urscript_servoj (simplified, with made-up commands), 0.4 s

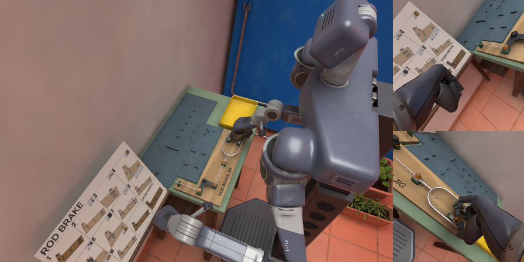R joints 6 -46 -7 131 1 -49 -9, 263 -164 24, 0 0 -100, 99 12 0, 0, tips 9 36 106, 27 56 107, 7 44 72, -10 41 64, -21 41 57. L joints -66 -50 77 111 66 -60 -29, 361 338 66, 0 0 -100, -90 43 1, 0, tips 21 -44 80, 18 -47 124, 6 -44 74, -10 -40 66, -22 -39 60. Torso joints 657. Base. Camera 138 635 1005, 26 -59 -76, -92 -39 0
right: servoj([0.0961, -0.8012, -0.1219, 2.2821, 0.0114, -0.8482, -0.1593])
right: rq_move(255)
right: set_thumb([0.009, 0.036, 0.106])
right: set_index([0.027, 0.056, 0.107])
right: set_middle([0.007, 0.044, 0.072])
right: set_ring([-0.010, 0.041, 0.064])
right: set_little([-0.021, 0.041, 0.057])
left: servoj([-1.1519, -0.8787, 1.3354, 1.9307, 1.1457, -1.0539, -0.5125])
left: rq_move(255)
left: set_thumb([0.021, -0.044, 0.080])
left: set_index([0.018, -0.047, 0.124])
left: set_middle([0.006, -0.044, 0.074])
left: set_ring([-0.010, -0.040, 0.066])
left: set_little([-0.022, -0.039, 0.060])
set_torso([0.657])
set_base([0.000, 0.000, 0.0000])

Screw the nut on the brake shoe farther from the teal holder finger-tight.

right: set_thumb([0.014, 0.041, 0.105])
right: set_index([0.022, 0.050, 0.106])
right: set_middle([0.006, 0.044, 0.072])
left: set_index([0.018, -0.048, 0.125])
set_base([0.000, 0.000, -0.0005])
